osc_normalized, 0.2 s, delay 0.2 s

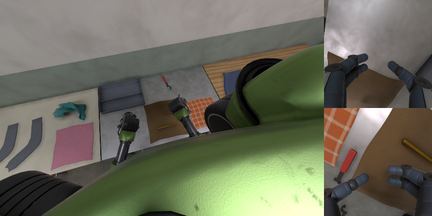R 310 -261 77, 0 1 -100, -45 89 1, 32, tips 0 -25 129, 12 24 130, -12 24 130. L 341 80 101, 0 0 -100, 98 17 0, 40, tips 0 29 145, 12 -28 147, -12 -28 147. Base. Head -24 67. Camera 83 -23 861, 35 -16 -92, -40 -91 0

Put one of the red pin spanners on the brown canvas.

[0.095, -0.169, -0.002, 0.001, 0.000, -0.330, 0.50, 0.000, 0.000, 0.000, 0.000, 0.000, 0.000, 0.000, 0.000, 0.000, 0.002, 0.000, -0.001, 0.000, 0.000, 0.000, 0.37, 0.000, 0.000, 0.000, 0.000, 0.000, 0.000, 0.000, 0.000, 0.000, 0.000, 0.000, 0.000, 0.000, 0.000]
